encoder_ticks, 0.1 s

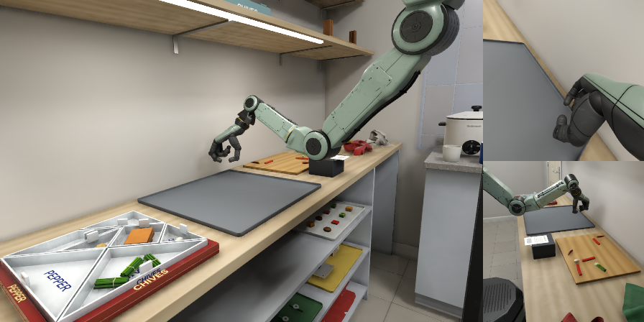R joints 8 37 82 25 -90 -30, 755 8 75, -4 8 -100, 87 50 0, 14, tips 22 33 129, 23 79 130, 8 52 90, -13 49 79. Torso joints 578. Base. Camera -56 850 333, 64 -74 -21, -76 -64 -4
2144,2470,2976,2336,1024,1707,14,22,33,129,23,79,130,8,52,90,-13,49,79,578,0,0,2048

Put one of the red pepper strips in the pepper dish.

2199,2474,2970,2322,1033,1705,14,22,33,129,23,79,130,8,52,89,-13,49,79,578,0,0,2048
